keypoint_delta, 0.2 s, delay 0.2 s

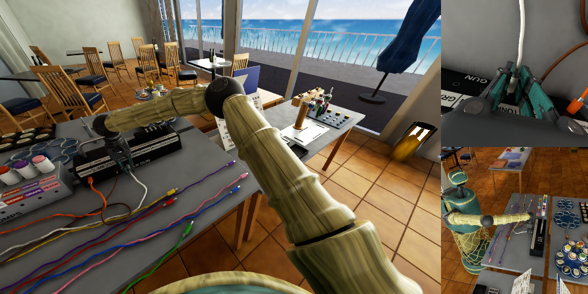R -437 551 533, 0 100 -1, -80 0 -60, 16. Base. Camera 1427, 0 62 78, 100 0 0

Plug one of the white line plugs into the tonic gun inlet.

R496501507487499492511499510 B500500500
